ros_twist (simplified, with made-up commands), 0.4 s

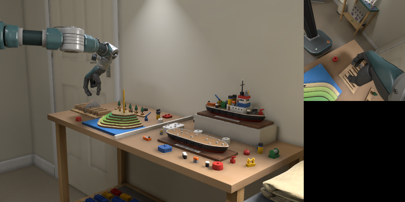R 584 -224 928, -6 -16 -99, -20 97 -14, 35, tips 15 22 124, 24 71 125, 7 72 125, -10 40 66, -22 40 59. Base. Camera -659 -1551 1279, 77 60 -21, 61 -79 0

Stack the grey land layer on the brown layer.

twist: {linear: {x: 0.097, y: 0.129, z: -0.046}, angular: {x: 0.19, y: 0.27, z: -0.61}}
gripper: {position: 0.035}
thumb: {thumb_x: 0.000, thumb_y: 0.000, thumb_z: 0.000}
index: {index_x: 0.000, index_y: 0.000, index_z: 0.000}
middle: {middle_x: 0.000, middle_y: 0.000, middle_z: 0.000}
ring: {ring_x: 0.000, ring_y: 0.000, ring_z: 0.000}
little: {little_x: 0.000, little_y: 0.000, little_z: 0.000}
cmd_vel: {linear: {x: 0.000, y: 0.000}, angular: {z: 0.000}}
